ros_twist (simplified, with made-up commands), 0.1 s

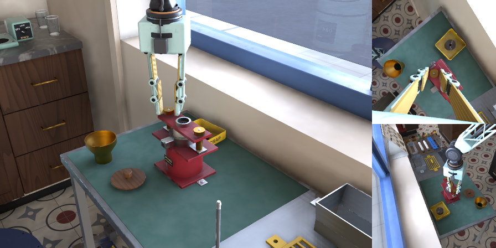R 588 -513 179, 0 0 -100, 71 -70 0, 39. Base. Camera 67 -1357 677, 49 72 -49, 82 -57 -2

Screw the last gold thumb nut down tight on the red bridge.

twist: {linear: {x: -0.001, y: 0.001, z: -0.003}, angular: {x: 0.00, y: 0.00, z: 1.49}}
gripper: {position: 0.039}
cmd_vel: {linear: {x: 0.000, y: 0.000}, angular: {z: 0.00}}
